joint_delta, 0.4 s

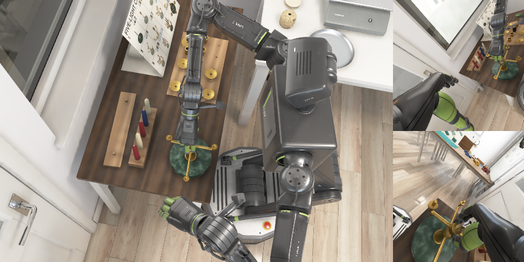R joints 101 33 -114 121 85 -32 6, 345 9 152, -1 2 -100, 12 99 2, 21, tips 16 29 124, 24 66 125, 6 63 125, -10 43 56, -22 41 51. L joints 73 79 -29 115 108 -94 1, 361 324 399, 0 0 -100, -77 64 0, 96, tips 15 12 123, 21 -106 124, 4 -106 125, -13 -107 122, -28 -104 102. Torso joints 404. Base. Camera 382 533 1448, -4 -41 -91, -100 -1 5

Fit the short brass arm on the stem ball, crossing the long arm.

R497498502493524499464485t502526490i497484494m500489496r500499500l501499501 B500500500
